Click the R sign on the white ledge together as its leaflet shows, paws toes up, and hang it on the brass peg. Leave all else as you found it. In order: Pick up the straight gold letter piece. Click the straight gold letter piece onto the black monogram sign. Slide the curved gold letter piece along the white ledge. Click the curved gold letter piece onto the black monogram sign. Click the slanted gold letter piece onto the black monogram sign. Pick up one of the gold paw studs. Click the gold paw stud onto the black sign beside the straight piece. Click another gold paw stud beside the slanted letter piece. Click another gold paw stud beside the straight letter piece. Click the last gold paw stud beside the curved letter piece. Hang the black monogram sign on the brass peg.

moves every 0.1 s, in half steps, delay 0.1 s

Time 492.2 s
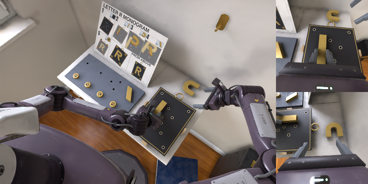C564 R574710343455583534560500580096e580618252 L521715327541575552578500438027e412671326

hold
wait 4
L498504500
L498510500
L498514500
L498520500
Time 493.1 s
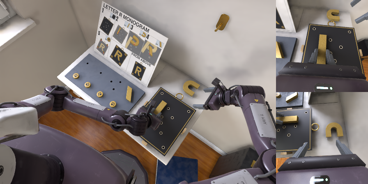C564 R574710342455583534560499580096e580618252 L521716327541575552578500438027e412671326

L498526500500500500500
L498528500
L498530500
L498528500
L496518499
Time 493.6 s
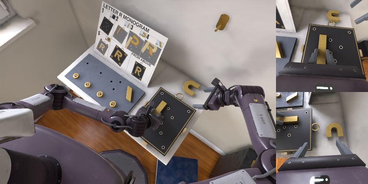C564 R573710342455583534560499580096e580618253 L521716327542574553579499438027e412669327

L496508499
L496500499
L498492500
hold
L498492498
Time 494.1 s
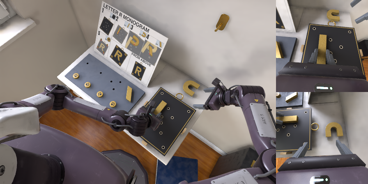C564 R574710343455582534560500580096e580618253 L521716327541575552578500438027e412670326

hold
hold
hold
L496498497
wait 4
L496496497
L496494497
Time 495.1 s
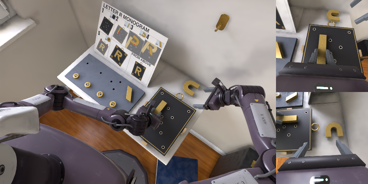C564 R574710343455583534560500580096e580618252 L521715327541575552578500438027e412671326

hold
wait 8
L496496497
hold
hold
hold
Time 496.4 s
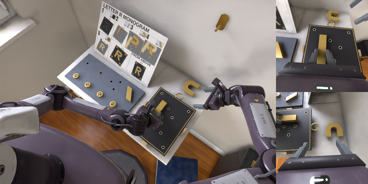C564 R574710343455583534560500580096e580618252 L520715327541575552578500438027e411671326

L498492498
L498486498
L498484500
L498488500
hold
hold
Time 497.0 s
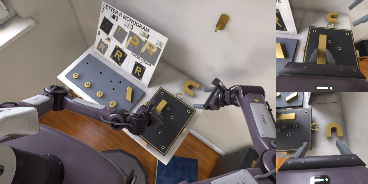C564 R574710343455583534560500580096e580618252 L520712327541575552578500438027e411671326

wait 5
L496498499
L496500499
L496504499
L496508499
L498508500
L498506500
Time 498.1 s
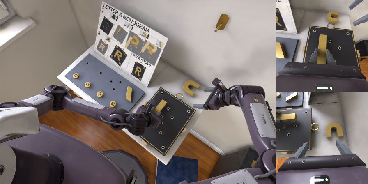C564 R574710343455583534560500580096e580618252 L520713327541575552578500438027e411671326

L498506498
L496508497
hold
L498502500
hold
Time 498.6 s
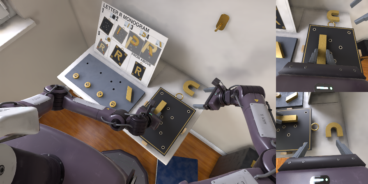C564 R574710343455583534560500580096e580618252 L520715327541575552578500438027e411670326

hold
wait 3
L496504499
L496512499
L496516499e500508490
L496520499e500510488
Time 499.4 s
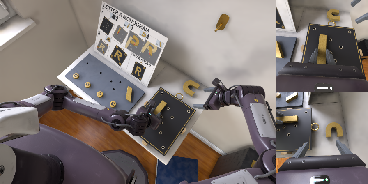C564 R574710342455583534560499580096e580618252 L520716327541575552578499438027e411670326

L496526499e502508490
L496530499e502508490
Le499508492
L496528499
R500500500498500500500 L496518499
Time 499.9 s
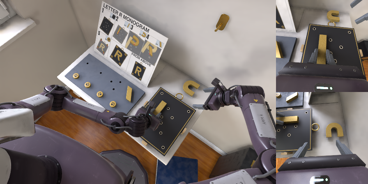C564 R573710342455583534560499580096e580618253 L520717327543573553579499438027e412670326

R500498500 L496506499
L496498499
L496490499
L496488499
hold
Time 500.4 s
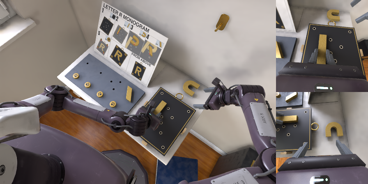C564 R574710343455583534560500580096e580618253 L520716327541575552578500438027e411671326

L498496498500500500500
L498498498
hold
hold
hold
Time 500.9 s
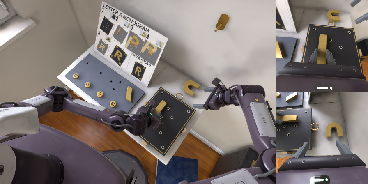C564 R574710343455583534560500580096e580618253 L520715327541575552578500438027e411671325

L498496498
L498494498
hold
hold
hold
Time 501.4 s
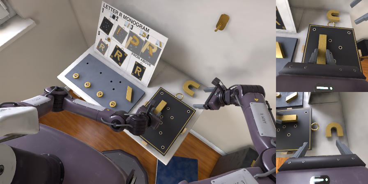C564 R574710343455583534560500580096e580618253 L520715327541575552578500438027e411671325

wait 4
L496490499
L496484499
L496486497
L498490498
hold
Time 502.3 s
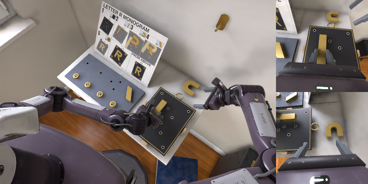C564 R574710343455583534560500580096e580618253 L520713327541575551578500438027e411672325

L498496500
hold
hold
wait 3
L498500502
L498502502
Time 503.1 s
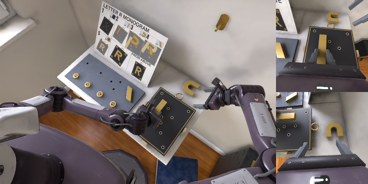C564 R574710343455583534560500580096e580618253 L520712327541575551578500438027e411672325

L498506500
L498508500
L498506500
L496506497
L496508497
